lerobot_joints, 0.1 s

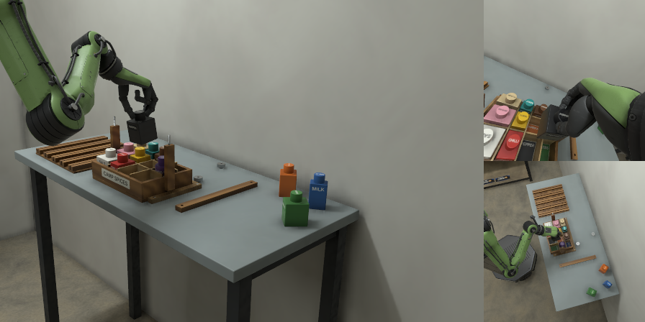R joints -11 34 137 -91 52, 408 -312 229, 14 -6 -99, 81 -56 15, 23, tips 14 27 124, 23 64 125, 6 65 125, -10 43 55. Torso joints 893. Base. Camera -746 -1113 557, 87 37 -32, 40 -91 4
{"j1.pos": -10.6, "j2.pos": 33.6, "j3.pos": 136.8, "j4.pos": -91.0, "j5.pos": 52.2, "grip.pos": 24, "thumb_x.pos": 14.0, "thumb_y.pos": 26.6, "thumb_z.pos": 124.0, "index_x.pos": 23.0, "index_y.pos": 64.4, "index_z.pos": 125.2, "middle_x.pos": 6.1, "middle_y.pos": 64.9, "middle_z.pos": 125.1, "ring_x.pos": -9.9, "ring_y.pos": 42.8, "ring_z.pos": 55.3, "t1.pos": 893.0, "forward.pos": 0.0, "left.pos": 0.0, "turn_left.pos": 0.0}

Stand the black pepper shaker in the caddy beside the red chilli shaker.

{"j1.pos": -9.0, "j2.pos": 28.5, "j3.pos": 134.7, "j4.pos": -95.7, "j5.pos": 48.3, "grip.pos": 8, "thumb_x.pos": 14.9, "thumb_y.pos": 37.8, "thumb_z.pos": 121.2, "index_x.pos": 22.0, "index_y.pos": 57.6, "index_z.pos": 123.2, "middle_x.pos": 5.9, "middle_y.pos": 60.2, "middle_z.pos": 123.5, "ring_x.pos": -9.9, "ring_y.pos": 42.0, "ring_z.pos": 55.9, "t1.pos": 893.1, "forward.pos": 0.0, "left.pos": 0.0, "turn_left.pos": 0.0}
